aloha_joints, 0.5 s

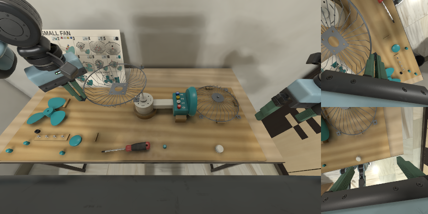R joints 127 79 -81 130 -79 101 -126, 374 -351 226, 1 0 -100, -2 -100 0, 110. L joints 117 56 -71 116 95 -105 106, 453 267 226, 0 0 -100, -70 71 0, 5. Torso joints 363. Base. Head 0 55. Camera 202 0 514, 58 0 -82, 0 -100 0
[2.035, 0.972, -1.239, 2.032, 1.662, -1.839, 1.848, 0.05, 2.211, 1.370, -1.411, 2.268, -1.383, 1.756, -2.200, 1.00, 0.363, 0.000, 0.000, 0.000, 0.001, 0.954]

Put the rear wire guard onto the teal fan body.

[2.146, 0.756, -1.355, 2.019, 1.715, -1.774, 2.064, 0.00, 2.206, 1.371, -1.415, 2.270, -1.387, 1.751, -2.200, 1.00, 0.365, 0.000, 0.000, 0.000, 0.001, 0.954]
